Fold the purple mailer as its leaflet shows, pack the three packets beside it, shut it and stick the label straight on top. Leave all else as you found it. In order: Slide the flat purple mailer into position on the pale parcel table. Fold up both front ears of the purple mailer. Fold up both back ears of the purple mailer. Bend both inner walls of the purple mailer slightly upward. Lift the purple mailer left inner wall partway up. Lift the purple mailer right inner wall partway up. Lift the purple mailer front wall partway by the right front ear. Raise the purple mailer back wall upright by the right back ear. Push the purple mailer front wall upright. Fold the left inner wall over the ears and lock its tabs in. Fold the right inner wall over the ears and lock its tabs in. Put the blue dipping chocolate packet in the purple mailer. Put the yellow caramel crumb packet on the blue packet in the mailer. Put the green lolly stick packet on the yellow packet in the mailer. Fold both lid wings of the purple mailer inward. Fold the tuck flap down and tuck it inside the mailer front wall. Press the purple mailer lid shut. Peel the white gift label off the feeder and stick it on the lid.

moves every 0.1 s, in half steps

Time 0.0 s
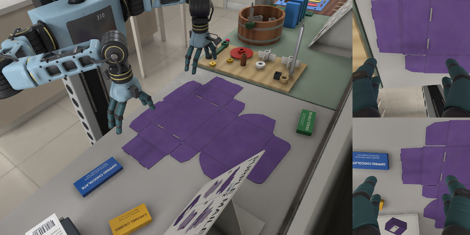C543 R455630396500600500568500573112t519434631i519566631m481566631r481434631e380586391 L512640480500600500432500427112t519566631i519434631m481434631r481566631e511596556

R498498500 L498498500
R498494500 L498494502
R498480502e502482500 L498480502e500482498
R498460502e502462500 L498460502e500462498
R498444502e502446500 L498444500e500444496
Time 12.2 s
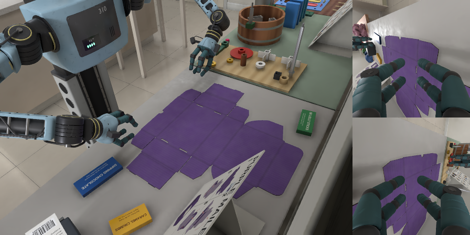C543 R448648400547563562538422550020t519482631i519518631m481518631r481482631e349592369 L508648478453563438538578550020t519518631i519482631m481482631r481518631e497588574

R498588498506500494500 L496588500494500504500
R498584500504500496500 L496584500
R498574502e524522494 L496574498
R500556506 L494556496
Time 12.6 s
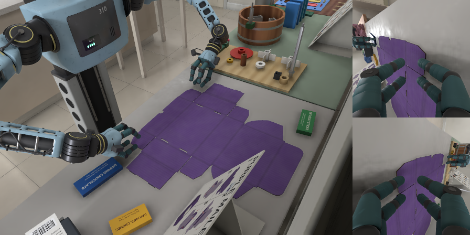C543 R448662400548560564536420548020t519482631i519518631m481518631r481482631e352596368 L508662478451560437536580548020t519518631i519482631m481482631r481518631e499592571

R504538508 L492538494
R506520512 L490522490
R508510514 L488510488
R508504514 L488502488
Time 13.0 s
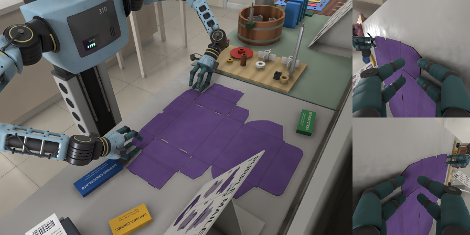C543 R449666401548560564536420548019t519482631i519518631m481518631r481482631e355598367 L507666476452560437537580548020t519518631i519482631m481482631r481517631e501594569

R506500512 L490500490
R506496508 L492496492
R506490510 L492490492
R508472512 L490472490498500502500
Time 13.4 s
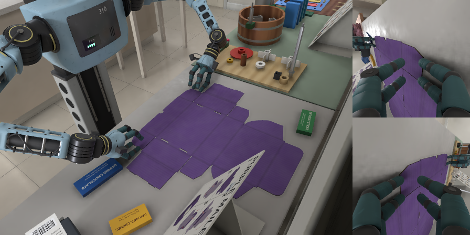C543 R450665402548561563537421548022t519480631i519518631m481518631r481480631e355598367 L506665476452561437537579549022t519520631i519482631m481482631r481520631e501594569

R510450516 L486450486
R518432528t500504500 L478432474t500496500r500496500
R526426544r500505500 L466426460
R540434562t500506499r500506500 L452434442t500493499r500494499
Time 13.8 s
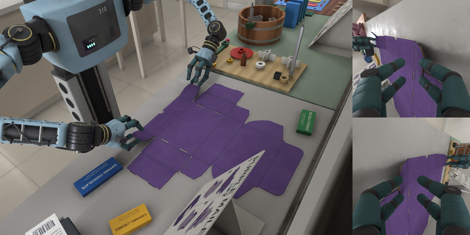C543 R451657404548562563537421549023t519479632i519518631m481518631r481479631e354595367 L505656474453562437537579549023t519521632i519482631m481482631r481521632e499591571

R553450576t500506499r500506500 L441452428r500494499
R561476584r500502500 L435476421
R563496584t500497502r500497502e572520485 L437496418r500504502
R559520580t500493503r500493503 L439520422t500507503r500507503
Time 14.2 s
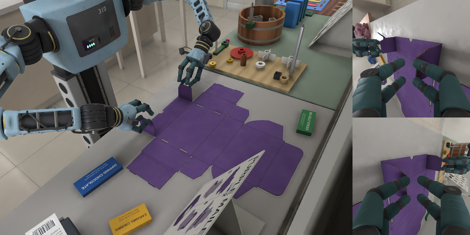C543 R461650417548560563536420548010t519491628i519518631m481518631r481491628e361597365 L495650461452561437537579548011t519509628i519482631m481482631r481509628e502593567

R553542572t500490504r500490504 L445542430t500510503r500510503
R542562558t500488504r500488504 L456562444t500512504r500512504
R530564544t500496501r500491502 L466564458r500505501
R516554530t500499500r500497500 L476554476t500504501r500501500
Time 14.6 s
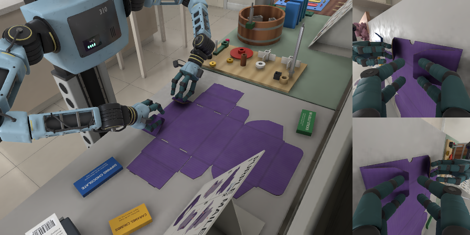C543 R468658425548560564536420548021t519481632i519518631m481518631r481481632e373602365 L489658452451560437536580548021t519519632i519482631m481482631r481519632e507599559

R506536518t500500499r500500499 L484536488
R500498506t500501499 L494498498t500501500
R494460496 L502460506
R486418484e474460492 L512418516t500499500
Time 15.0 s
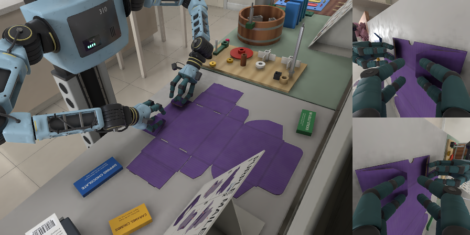C543 R469659426548560564536420548020t519482631i519518631m481518631r481482631e374603365 L488659451452560436536580548023t519521632i519482631m481482631r481518631e507600558

R480398472e462450492 L520398528
R478410456 L536410534t500498499
R483438436 L556438532t500498499
R505470408 L590470517
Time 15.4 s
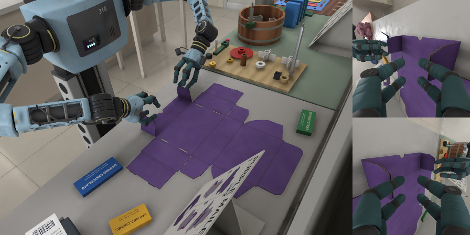C543 R466646419549560563536420548020t519482631i519518631m481518631r481482631e367597364 L494646456452560436536580548021t519519631i519482631m481482631r481518631e505594563

R533490382 L622490499
R553502366 L644500483
R565508361 L650508475
R567518363e570518499 L648518471
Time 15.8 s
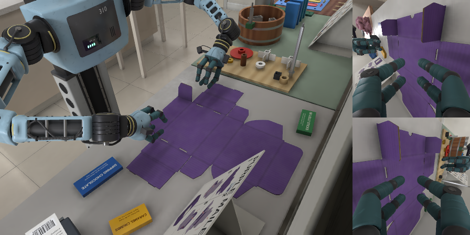C543 R474646398548560564536420548020t519482631i519518631m481518631r481482631e371598364 L516646454451560437536580548020t519518631i519482631m481482631r481518631e508596557

R567528369e582522503 L644528471
R567542373e596526509 L640542469
R569552377e612528517 L636552467
R565554387 L626556467
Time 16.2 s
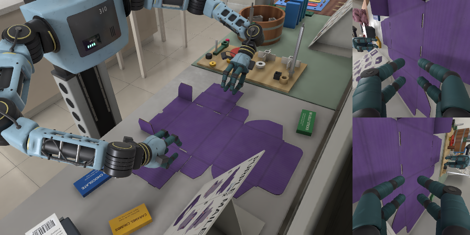C543 R485652378548559565536420547020t519482631i519518631m481518631r481482631e385602365 L539652449451559437536580547020t519518631i519482631m481482631r481518631e514601541

R557550404 L608552469
R537534436 L570536479
R518520468 L534518490
hold
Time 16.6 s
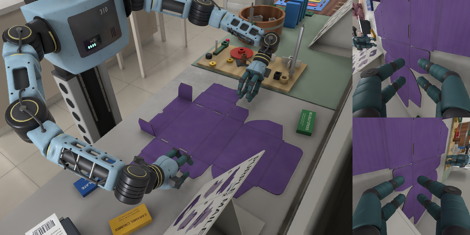C543 R491658367548559564536420547020t519482631i519518631m481518631r481482631e399605369 L551658445451560436536580548020t519518631i519482631m481482631r481518631e514605521

hold
R498500500
R500500500
hold
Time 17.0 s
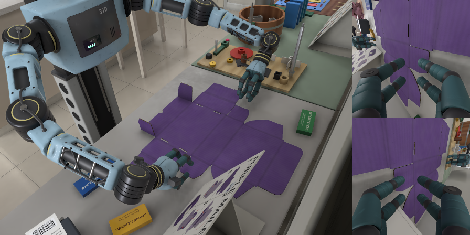C543 R491658367548560564536420548020t519482631i519518631m481518631r481482631e400605369 L551658446451560436536580548020t519518631i519482631m481482631r481518631e514605520

hold
R498518504 L496518502
R498536506 L494536502
R500548510 L492548500
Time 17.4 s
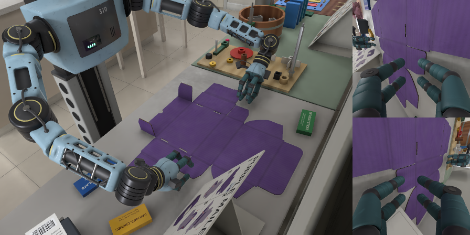C543 R491660367548560564536420548020t519482631i519518631m481518631r481482631e401606370 L551660446452560436536580548020t519518631i519482631m481482631r481518631e514606519

R502544510 L490542496
R506528514 L486528492
R508514518 L484514488
R508502516 L486504488
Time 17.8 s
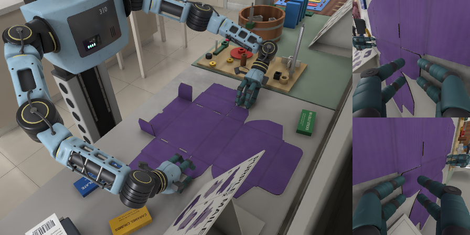C543 R492666369548560564536420548019t519483631i519518631m481518631r481482631e403609372 L549666444452560436536580548019t519517631i519482631m481482631r481517631e513608516

L488500492
R504496510 L490496492
R504488510 L490488492
R508468514 L488468490
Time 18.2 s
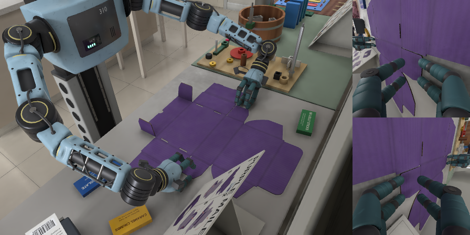C543 R493665370548561563537421548022t519480631i519518631m481518631r481480631e403609372 L549665444452561437536579549022t519520631i519482631m481482631r481520631e513608517

R512446518r500501500 L484446484
R520428532r500503500e496470486 L474428472t500497500
R530424548t500505500e502468490 L460424458r500496499
R545434568t500506499r500505499e512476498 L448434438t500494499r500495499
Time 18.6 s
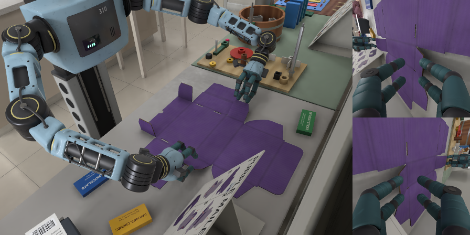C543 R495654373548561563537421549021t519481631i519518631m481518631r481481631e401604369 L546654441453562437537579549021t519519631i519482631m481482631r481519631e515604522

R557456582r500505500e528486506 L437454422r500495499
R563482588r500501501 L433482415t500499501r500498501
R565506585r500497502 L435506415t500503502r500503502
R559532580t500493503r500493503 L439532420t500506503r500506503
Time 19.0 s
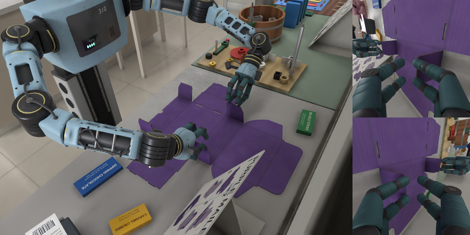C543 R505650386548560564536420548011t519490628i519518631m481518631r481491629e405602371 L537650428452560436537580548011t519509629i519482631m481482631r481510628e515602521

R551556570t500491504r500490503 L447554432t500509503r500509504
R536570554t500490504r500488503 L458570448t500511503r500510503
R524564540t500496501r500494501 L468564464r500504501
R510548526t500498500r500499500 L478548482t500502500
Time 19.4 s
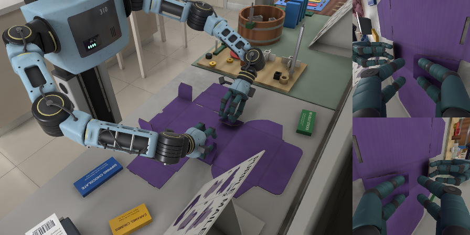C543 R511659393548560564536420548021t519481632i519518631m481518631r481481632e411607376 L531659420451560437536580548021t519519632i519482631m481482631r481518632e513607515

R504522512t500499499 L488522492
R496476500r500501499e502486494 L498476502r500500499
R490430488e488462476 L506432512t500499499
R478400474 L516400526
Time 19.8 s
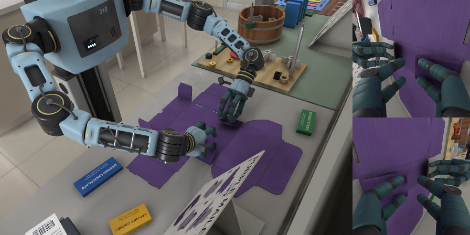C543 R511657394548560564536420548021t519481631i519518631m481518631r481482631e412607376 L531657419452560436536580548021t519519631i519482631m481482631r481518631e513607515

R464394464t500501500 L524394544t500499500
R436422459 L523422572
R408456457 L517456600
R378484457e386490459 L507482630
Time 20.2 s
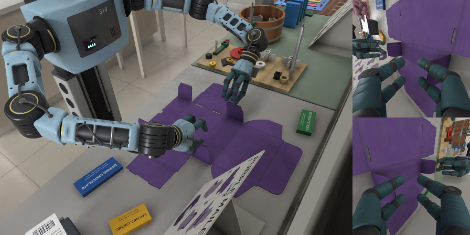C543 R501645387549560563536420548020t519482631i519518631m481518631r481482631e402600369 L534645431452560436536580548020t519518631i519482631m481482631r481518631e516601525

R356498459e370488463 L499496650
R352504451e376488473 L505504654
R360514441e386494487 L517514650
R373534425e412502497 L537532642
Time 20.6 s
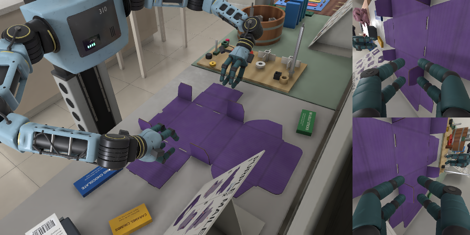C543 R479646379549560563536420548020t519482631i519518631m481518631r481482631e381598364 L536646454452560436536580548020t519518631i519482631m481482631r481518631e513599545

R385554415e434510503 L551554634
R397568411e456512504 L557568624
R409568419 L553568608
R436550443 L537550576
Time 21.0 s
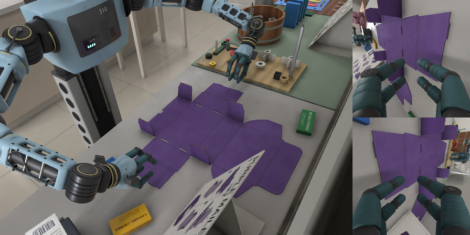C543 R463656365549560564536420548020t519482631i519518631m481518631r481482631e371600364 L545656473452560436536580548020t519518631i519482631m481482631r481518631e511600550

hold
L506512518
hold
hold
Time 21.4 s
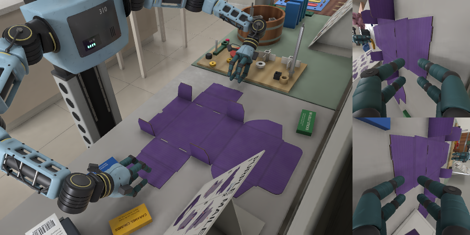C543 R460658363549560564536420548020t519482631i519518631m481518631r481482631e370601364 L546658477451560436536580548020t519518631i519482631m481482631r481518631e511601550

hold
R498516502 L496518500
R498534502 L496534500
R500546502 L496546500
R502544504 L494542498
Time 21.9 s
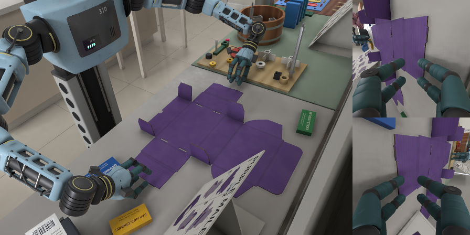C543 R460662363548560564536420548020t519482631i519518631m481518631r481482631e372603365 L546662477451560436536580548020t519518631i519482631m481482631r481518631e511603549

R504530508 L492530494
R506516514 L488516490
R508506516 L488506488
R508502514 L488502488
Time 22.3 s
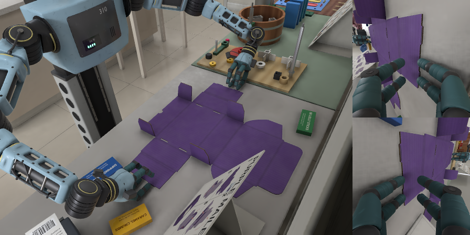C543 R461666364548560564536420548020t519482631i519518631m481518631r481482631e373604365 L545666475452560436536580548020t519518631i519482631m481482631r481518630e510605547

Lr500500501
R504498506500498500500r500500501 L494498494
R504488506 L494488494
R504474508 L492474492
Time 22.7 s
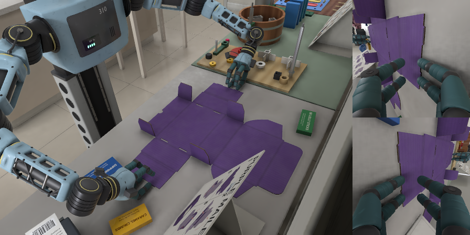C543 R462666365548561563536420548020t519482631i519518631m481518631r481480631e373604365 L545666475452561437536579549020t519518631i519482631m481482631r481519631e510604548

R508454514 L488454488
R510438520r500505500 L484438482498500500500r500496500
R518430532r500508499e494472494 L476430472r500493499
R526432542r500511498 L468430462r500489498
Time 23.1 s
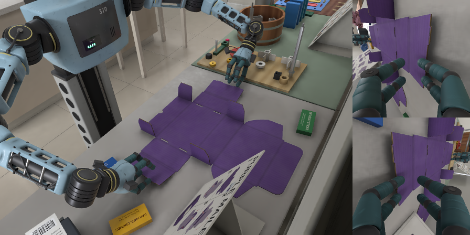C543 R463658366548561563537421549020t519482631i519518631m481518631r481473633e371601364 L543658473453561436536579549020t519518631i519482631m481482631r481527633e510601551

R536442554r500513498 L460440450r500486497
R542456560r500514497 L454454442r500485497
R534474548r500509499 L464474454r500490498
R520486528r500502500 L478486474r500497500
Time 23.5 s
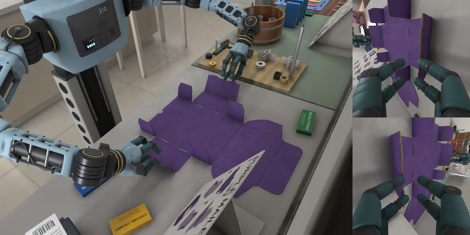C543 R468650373548561563536421549020t519482631i519518631m481518631r481488629e372598364 L538650467453561436537579549020t519518631i519482631m481482631r481512629e510598553

Rr500497501 Lr500502501
Rr500494502 Lr500506502
Rr500493502 Lr500506502
Rr500493502 Lr500507502
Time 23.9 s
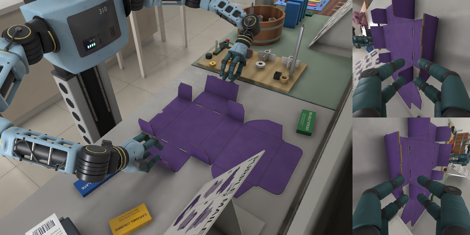C543 R470649375548560564536420548020t519481631i519518631m481518631r481487630e372598364 L537649465452560436536580548020t519518631i519482631m481482631r481513630e510598553

Rr500492501 Lr500507502
Rt500499500i500502500m500502500r500490502 Lt500502500i500498500m500497500r500510502
R498482502t500486500i500514500m500514500r500476501 L502496502t500515499i500486500m500486500r500524501
R498458500t500479499i500518500m500518500r500468500 L506492510t500522499i500482500m500482500r500532500
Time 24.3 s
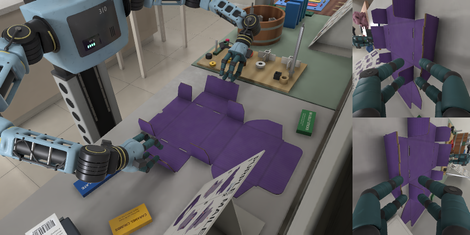C543 R469648375548560564536420548028t519477631i519521631m481522632r481482630e372598364 L537648465452560436536580548028t519523631i519478631m481478631r481517630e510598553

R508452512496500504500t500479499r500467499 L514492518t500521498r500533499
R520462532490500508500t500487498r500474497 L518496524t500512499i500492500r500527498
R547482576484500512500t500498500r500491499e538484496 L526502534t500501500r500511499
R573496623478500516500t500505501r500507501e568484497 L528512544t500495501r500494501
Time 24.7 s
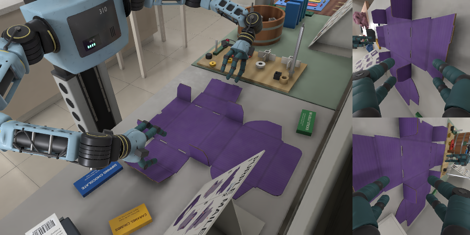C543 R472642379546564561539424552063t519456630i519535631m481536631r481451629e373596363 L540647468452560436536580548062t519543630i519464631m481465631r481549629e510598553

R591512655476500518500t500507501r500512502e600482501 L528526542t500494501r500488502
R597526665474500518500r500511502e628486511 L522536534t500495501
R593552659472502520500t500503500r500506501e644492525 L514546520r500493501
R587578651470502520500r500503500e652498541 L504552510
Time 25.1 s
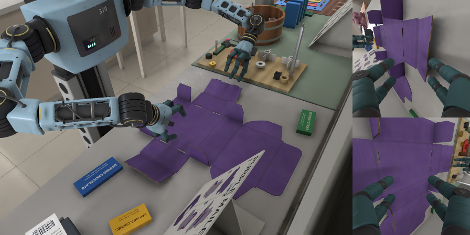C543 R487646403538577552546436561057t519463631i519536631m481536631r481463631e391593364 L544652474452560436536580548056t519536631i519464631m481464631r481538631e510599552

R571590625474502516500e638504549 L498548502r500498500
R551588592478500514500 L496538500
R530574556484500508500 L490524490
R516560530 L480512478
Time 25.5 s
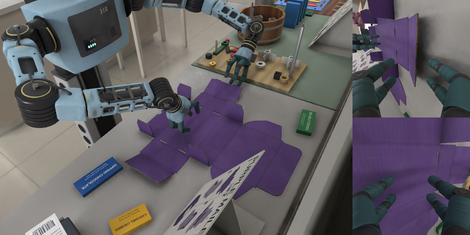C543 R496659419531585542551448568056t519464631i519536631m481536631r481464631e410594371 L544659474452560436536580548056t519536631i519464631m481464631r481536631e510602550

R506540514 L472496466
R502522504 L466482460
R498512502 L464460456
L464440454
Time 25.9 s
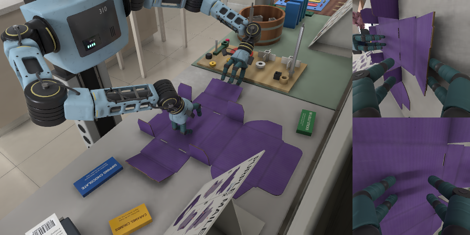C543 R498664421530587540552450570053t519467631i519536631m481536631r481467631e413596373 L540659469452560436536580548056t519536631i519464631m481464631r481536631e510602551

Rt500496501r500496501 L464428450e504472506
Rt500495501 L460428446
Rr500495501 L456430440
Rt500494501r500495501 L449430434
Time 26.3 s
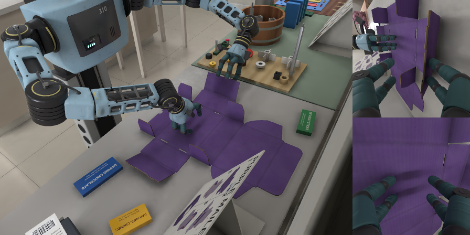C543 R498664422530587539552451570053t519467631i519536631m481536631r481466631e413596373 L534647460452561436536580548056t519536631i519464631m481464631r481536631e511597552

Rr500494501 L445432426
Rt500493501 L439438422
Rr500494501 L433454415
Rt500493501r500493501 L429470407
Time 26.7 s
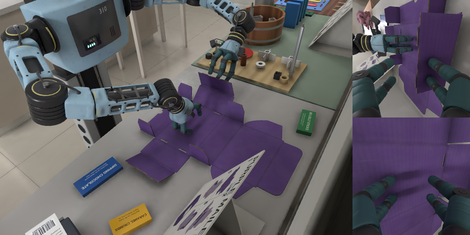C543 R498664422530587539552451570054t519466631i519536631m481536631r481466631e413596373 L525637449452561436536580549056t519536631i519464631m481464631r481536631e512595549

L431486409
Rt500493501 L437496416
Rt500492501 L456480442t500500499
Rr500493501 L476450470
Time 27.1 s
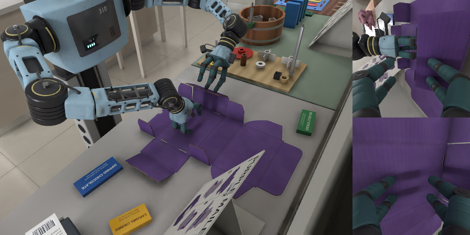C543 R498664422530587539552451570054t519466631i519536631m481536631r481465631e413596373 L515635435452561436536580548055t519535631i519464631m481464631r481536631e514596542

L492424492t500501500
Rt500491500r500492500 L502412504
L502428506
Rr500492500 L502454504
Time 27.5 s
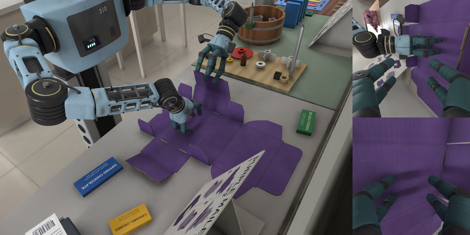C543 R498664422530587539552451570055t519465631i519536631m481536631r481465631e413596373 L515623435452560436536580548056t519536631i519464631m481464631r481536631e515592542

hold
Rt500491500
Rr500492500
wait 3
L498500496
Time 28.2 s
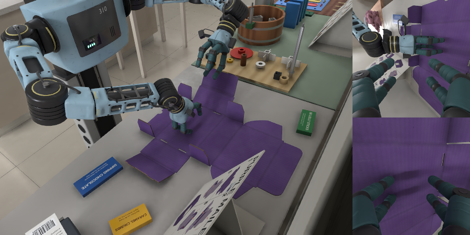C543 R498664422530587539552451570056t519464631i519536631m481536631r481464631e413596373 L515620435452560436536580548056t519536631i519464631m481464631r481536631e515592542

hold
hold
Rr500492501
L500500498
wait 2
Li500499500r500501500
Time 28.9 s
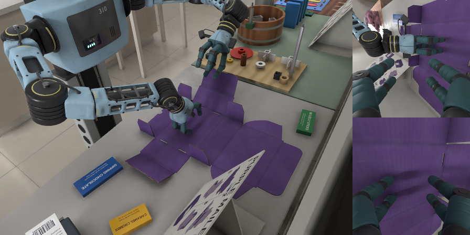C543 R498664422530587539552451570056t519464631i519536631m481536631r481464631e413596373 L515620435452560436536580548056t519536631i519464631m481464631r481536631e515592541

Rt499491501 Lt500506501i500494501m500494501r500506501
L498500498t500516502i500484502m500483502r500516502
Lt500524501i500475501m500475501r500525501
Lt500522499i500476499m500476499r500524499
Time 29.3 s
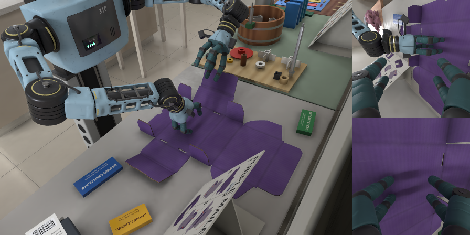C543 R498663422530587539552451570056t518464631i519536631m481536631r481463631e413596373 L515621435452560436536580548086t519552633i519450633m481450633r481550633e515592541

Lt500514498
Li500492498
Rt500492501
hold
R494508496r500493501 L494510498504506494500t500492500i500508500m500508500r500493500
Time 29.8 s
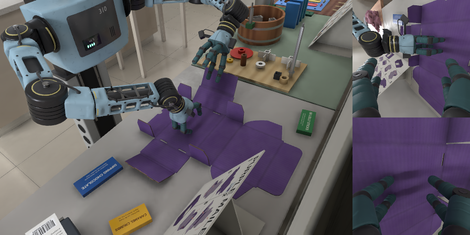C543 R498663422530587539552451570056t518463631i519536631m481536631r481463631e413595373 L515621435452560436536580548112t519566631i519435631m481435631r481565632e515592541

R490490490t500492500r500493500 L482542498516524472500t500488500i500512500m500512500r500489500
R482468478504500498500 L466580494530544450500t500489500m500511500r500489500
R468446454510500494500 L454610490539558434500t500490499i500510499m500510499r500490499
R449432426516500488500t500510499i500488498m500488498r500513499 L448626486543566426500t500496499i500503499m500504499r500492499e511482398
